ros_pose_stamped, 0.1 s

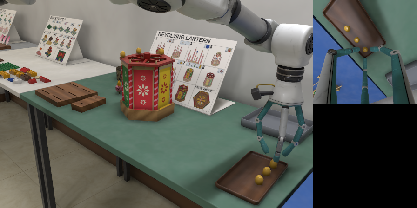R 294 -836 48, 0 -1 -100, 100 4 0, 38, tips 0 -25 199, 22 13 200, -22 13 200. Base. Camera -459 -789 448, 87 34 -36, 37 -93 1
pose: {position: {x: 0.2936, y: -0.8364, z: 0.0479}, orientation: {x: 0.693, y: 0.721, z: -0.002, w: 0.002}}
gripper: {position: 0.0379}
thumb: {thumb_x: 0.0000, thumb_y: -0.0252, thumb_z: 0.1992}
index: {index_x: 0.0219, index_y: 0.0128, index_z: 0.1996}
middle: {middle_x: -0.0220, middle_y: 0.0131, middle_z: 0.1998}
base: {forward: 0.0000, left: 0.0000, turn_left: 0.000}

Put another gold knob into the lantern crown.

pose: {position: {x: 0.2940, y: -0.8363, z: 0.0390}, orientation: {x: 0.693, y: 0.721, z: -0.002, w: 0.002}}
gripper: {position: 0.0318}
thumb: {thumb_x: 0.0000, thumb_y: -0.0212, thumb_z: 0.2002}
index: {index_x: 0.0179, index_y: 0.0098, index_z: 0.1996}
middle: {middle_x: -0.0170, middle_y: 0.0101, middle_z: 0.1998}
base: {forward: 0.0000, left: -0.0001, turn_left: 0.000}
